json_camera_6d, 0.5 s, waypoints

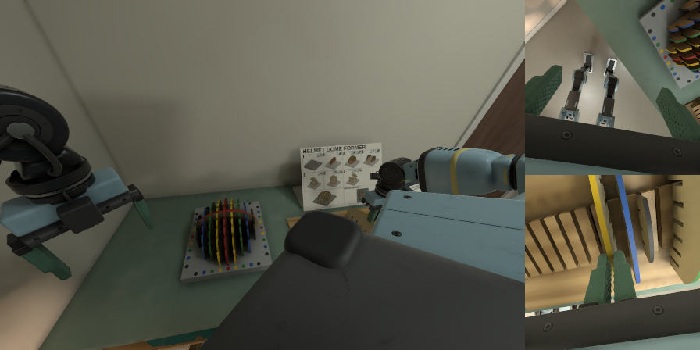R 401 160 638, 0 83 56, 99 -10 14, 6. L -260 117 299, 0 82 57, 66 -43 62, 110. Base. Head -49 34. Camera 623, 0 -83 -56
{"right": {"position": [0.401, 0.160, 0.638], "rotation": [-0.171, -0.552, 0.816, 0.985, -0.099, 0.140], "gripper": 0.006}, "left": {"position": [-0.260, 0.117, 0.299], "rotation": [-0.752, -0.373, 0.543, 0.659, -0.425, 0.620], "gripper": 0.110}, "base": [0.000, 0.000, 0.000], "head": [-0.851, 0.600]}

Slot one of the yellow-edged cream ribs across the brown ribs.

{"right": {"position": [0.401, 0.127, 0.616], "rotation": [-0.172, -0.553, 0.816, 0.985, -0.099, 0.140], "gripper": 0.000}, "left": {"position": [-0.260, 0.117, 0.299], "rotation": [-0.752, -0.373, 0.543, 0.659, -0.425, 0.621], "gripper": 0.110}, "base": [0.000, 0.000, 0.000], "head": [-0.851, 0.601]}
